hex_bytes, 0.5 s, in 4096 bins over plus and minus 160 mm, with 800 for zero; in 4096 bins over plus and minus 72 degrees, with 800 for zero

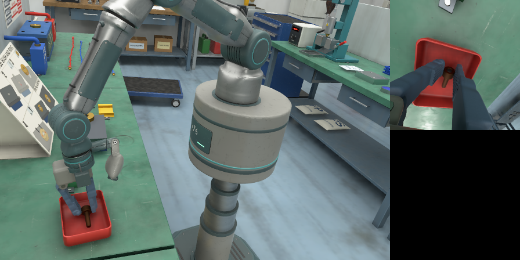R -207 595 640, 14 99 3, 90 -14 40, 23. Camera 620, 5 47 88, 99 -12 0

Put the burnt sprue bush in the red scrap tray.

81480182B7FF8187FFA0C
